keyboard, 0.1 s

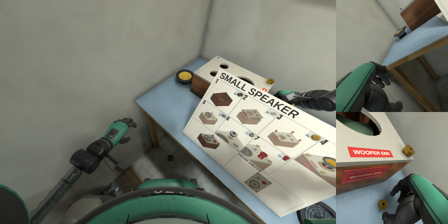R 482 476 337, 0 100 0, 13 0 99, 25, tips 14 19 124, 15 74 126, 6 44 74, -10 40 66, -21 39 59. L -176 534 247, 15 91 39, -35 41 -84, 46, tips 15 -17 124, 21 -77 125, 4 -77 125, -13 -77 121, -27 -79 109. Base. Head 0 50. Camera 528, -1 83 56, 100 1 0

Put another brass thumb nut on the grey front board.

R> f2 w1 x1
